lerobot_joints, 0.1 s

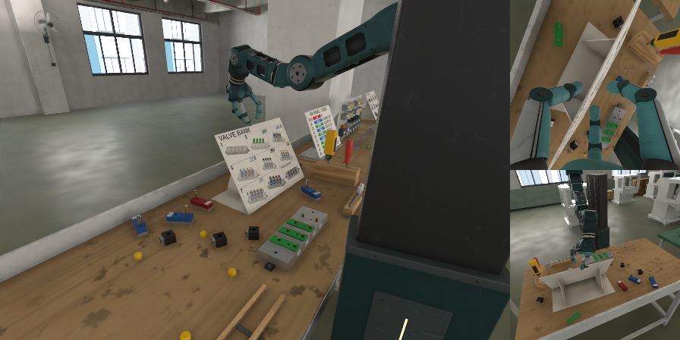R joints -69 58 50 -13 -76 165, 364 538 291, 29 -26 -92, -25 -95 19, 44, tips 0 -30 153, 26 15 153, -26 15 153. Torso joints 840. Base. Camera -572 125 493, 85 36 -38, 39 -92 1
{"j1.pos": -69.3, "j2.pos": 57.7, "j3.pos": 50.0, "j4.pos": -12.5, "j5.pos": -76.0, "j6.pos": 164.5, "grip.pos": 29, "thumb_x.pos": 0.0, "thumb_y.pos": -30.3, "thumb_z.pos": 152.6, "index_x.pos": 25.9, "index_y.pos": 14.9, "index_z.pos": 152.9, "middle_x.pos": -26.0, "middle_y.pos": 15.0, "middle_z.pos": 152.7, "t1.pos": 839.7, "forward.pos": 0.0, "left.pos": 0.0, "turn_left.pos": 0.0}

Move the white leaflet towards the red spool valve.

{"j1.pos": -68.9, "j2.pos": 56.7, "j3.pos": 50.0, "j4.pos": -12.3, "j5.pos": -74.8, "j6.pos": 164.3, "grip.pos": 30, "thumb_x.pos": 0.0, "thumb_y.pos": -30.3, "thumb_z.pos": 152.6, "index_x.pos": 25.7, "index_y.pos": 15.0, "index_z.pos": 153.0, "middle_x.pos": -26.0, "middle_y.pos": 15.6, "middle_z.pos": 152.8, "t1.pos": 839.7, "forward.pos": 0.1, "left.pos": 0.0, "turn_left.pos": 0.0}
